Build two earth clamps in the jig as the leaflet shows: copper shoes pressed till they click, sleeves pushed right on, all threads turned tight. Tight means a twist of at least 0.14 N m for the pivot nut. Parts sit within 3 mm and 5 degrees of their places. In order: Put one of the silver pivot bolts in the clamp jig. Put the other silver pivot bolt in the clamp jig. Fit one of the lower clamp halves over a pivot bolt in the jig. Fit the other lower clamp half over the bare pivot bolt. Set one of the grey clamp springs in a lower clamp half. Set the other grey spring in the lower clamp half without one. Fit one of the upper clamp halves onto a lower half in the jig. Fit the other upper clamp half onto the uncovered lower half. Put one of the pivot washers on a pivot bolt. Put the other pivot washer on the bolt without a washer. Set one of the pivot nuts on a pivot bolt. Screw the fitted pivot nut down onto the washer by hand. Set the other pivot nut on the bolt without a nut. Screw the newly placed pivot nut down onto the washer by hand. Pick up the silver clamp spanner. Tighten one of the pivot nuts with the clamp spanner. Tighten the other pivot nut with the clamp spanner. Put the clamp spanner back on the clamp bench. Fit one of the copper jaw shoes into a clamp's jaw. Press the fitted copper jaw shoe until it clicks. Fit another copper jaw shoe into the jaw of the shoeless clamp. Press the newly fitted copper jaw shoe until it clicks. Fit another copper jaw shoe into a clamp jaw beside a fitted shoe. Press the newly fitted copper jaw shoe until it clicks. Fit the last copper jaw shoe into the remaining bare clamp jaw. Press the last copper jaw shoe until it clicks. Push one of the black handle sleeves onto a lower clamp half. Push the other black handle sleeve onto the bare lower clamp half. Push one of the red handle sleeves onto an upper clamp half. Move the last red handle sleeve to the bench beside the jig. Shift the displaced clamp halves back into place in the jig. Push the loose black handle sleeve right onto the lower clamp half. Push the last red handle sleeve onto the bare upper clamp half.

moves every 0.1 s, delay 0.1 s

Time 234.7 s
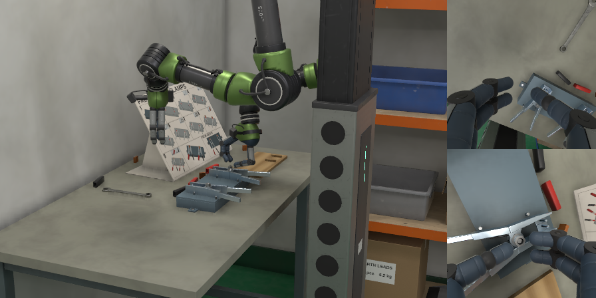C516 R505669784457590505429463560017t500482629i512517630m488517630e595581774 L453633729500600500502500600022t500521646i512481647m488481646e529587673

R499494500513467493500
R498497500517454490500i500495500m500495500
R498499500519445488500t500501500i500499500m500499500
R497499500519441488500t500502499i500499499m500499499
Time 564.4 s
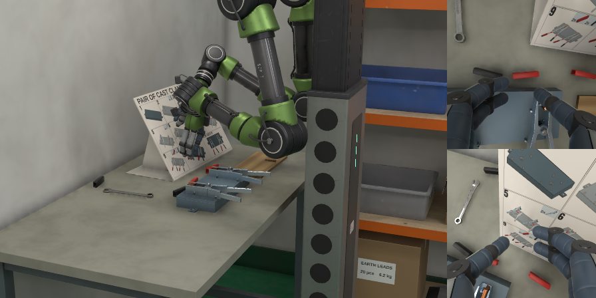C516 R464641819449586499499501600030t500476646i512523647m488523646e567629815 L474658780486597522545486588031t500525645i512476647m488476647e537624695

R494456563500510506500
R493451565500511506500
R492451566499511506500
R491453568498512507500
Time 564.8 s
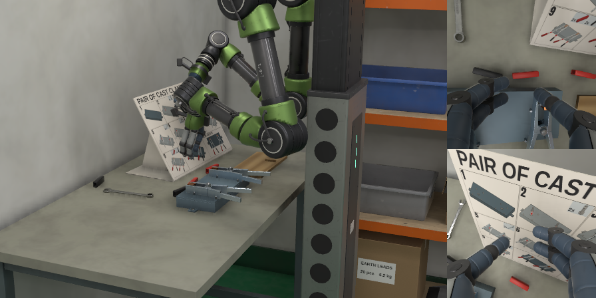C516 R461625843442582505512502599030t500476646i512523647m488523646e555629820 L474658780486597522545486588031t500525645i512476647m488476647e537624695

R490459571496511506500
R489466575494511506500
R489477578492509504500
R490488581490508504500
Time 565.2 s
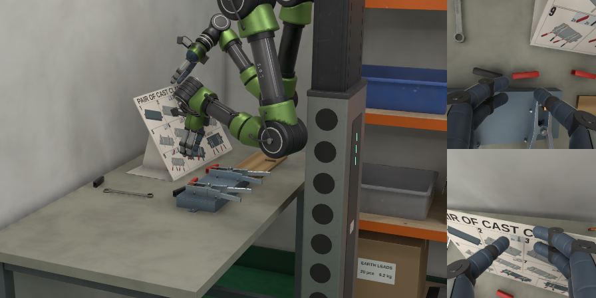C516 R458613865438578507522509597030t500476646i512523647m488523646e542627834 L474658780486597522545486588031t500525645i512476647m488476647e537624695

R491502581488506503500
R494514581487504502500
R496526577487503501500
R499536574487502501500
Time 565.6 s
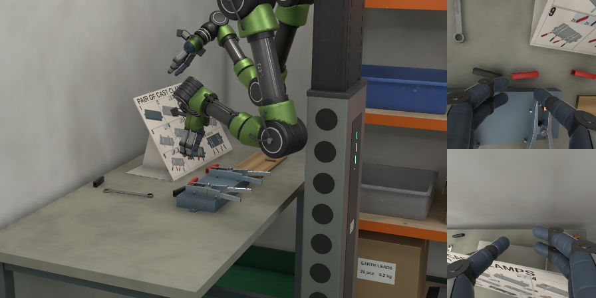C516 R455616896436577498528525593030t500476646i512523647m488523646e536621851 L474658780486597522545486588031t500525645i512476647m488476647e537624695

R501545568489501501500
R504553563493500501500
R508561552499498501500
R512568540506496501500
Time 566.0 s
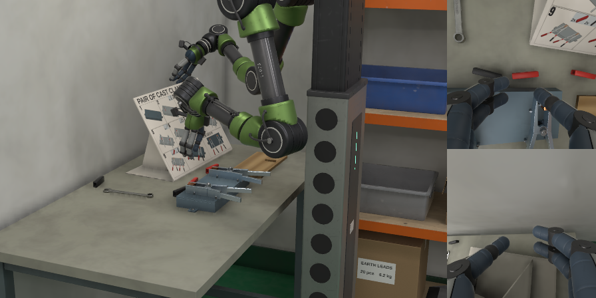C516 R456633919435575490527536589030t500476646i512523647m488523646e535614864 L474658780486597522545486588031t500525645i512476647m488476647e537624695

R517574524515492501500
R522575512523487500500
R524570505527483498500
R524560506526481497500
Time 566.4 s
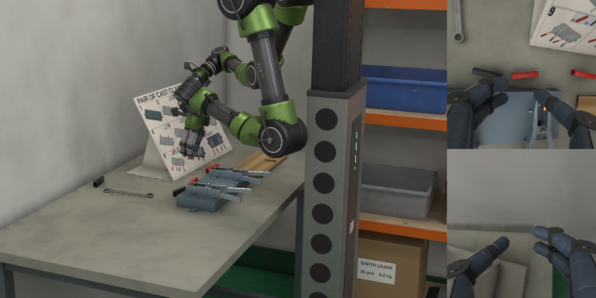C516 R462655926435576496518520596030t500476646i512523647m488523646e537614865 L474658780486597522545486588031t500525645i512476647m488476647e537624695

R518543509520484498500
R512527511513489498500
R506512509507494499500
hold
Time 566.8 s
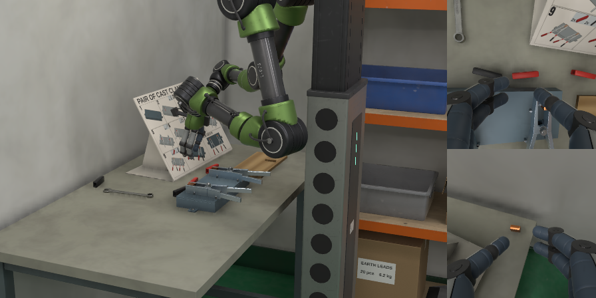C516 R468670929437577502501498600030t500476646i512523647m488523646e537613867 L474658780486597522545486588031t500525645i512476647m488476647e537624695

hold
hold
hold
hold
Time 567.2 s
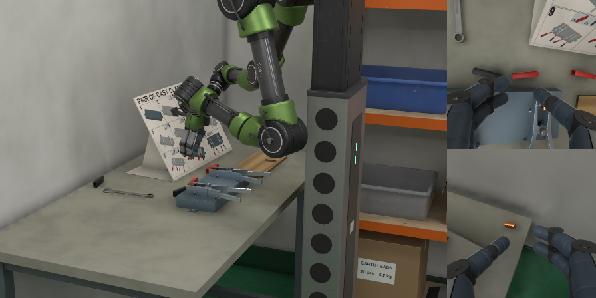C516 R468670930437578503499496600030t500476646i512523647m488523646e537612867 L474658780486597522545486588031t500525645i512476647m488476647e537624695

hold
R500498498
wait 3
R495504493500501500500
R490510488
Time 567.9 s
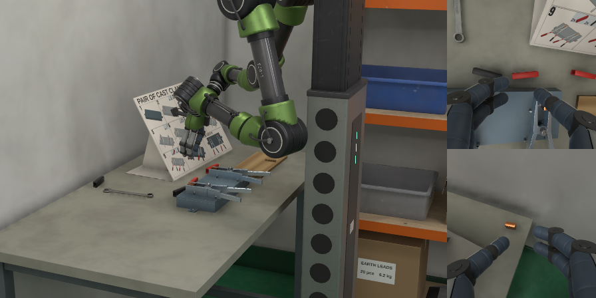C516 R468670930437578503499496600030t500476646i512523647m488523646e536613867 L474658780486597522545486588031t500525645i512476647m488476647e537624695

R484515485
R483518486
R482518489
R484519493
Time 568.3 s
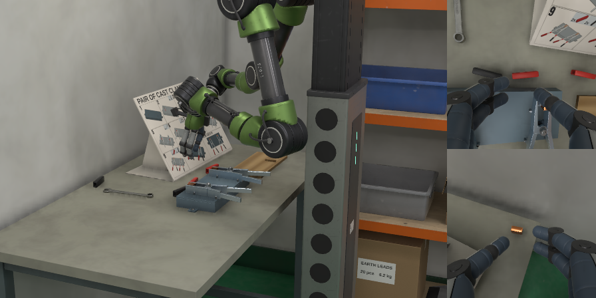C516 R462676925437578503500496600030t500476646i512523647m488523646e534613865 L474658780486597522545486588031t500525645i512476647m488476647e537624695

R485517497
R487515498
R490511499
R493508499
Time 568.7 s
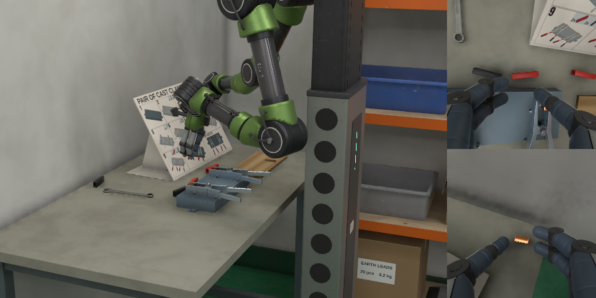C516 R457682924437578503500496600030t500476646i512523647m488523646e531610868 L474658780486597522545486588031t500525645i512476647m488476647e537624695

hold
hold
hold
Rt500504500i500495500m500496500
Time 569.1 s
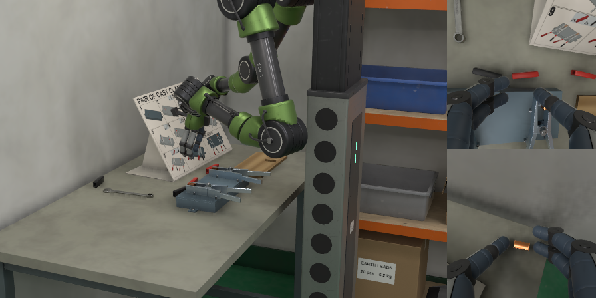C516 R456683925437578503500496600030t500476646i512523647m488523646e530609869 L474658780486597522545486588031t500525645i512476647m488476647e537624695

Rt500505500m500495500
Rt500505500i500495500
Rt500505500i500494500m500495500
Rt500505500i500495500m500495500
